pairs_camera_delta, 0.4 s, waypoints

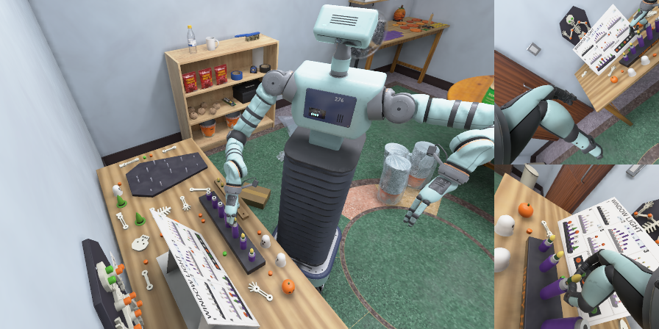R -52 217 1038, 1 79 62, -23 60 -76, 3, tips 15 26 90, 15 47 92, 5 37 57. L 461 128 740, 2 76 65, 80 -40 45, 81, tips 13 10 103, 18 -89 104, 3 -90 105. Base. Camera 957, -2 -76 -65

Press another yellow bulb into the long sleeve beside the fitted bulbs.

R: position x=-1 y=+5 z=+5 rotation rx=-0.1 ry=+0.0 rz=+0.0 grip=-3 thumb thumb_x=+0 thumb_y=+2 thumb_z=-1 index index_x=+1 index_y=-3 index_z=-1 middle middle_x=+0 middle_y=+0 middle_z=+0 | L: position x=+0 y=+0 z=+0 | base forward=+0 left=+0 turn_left=+0.0
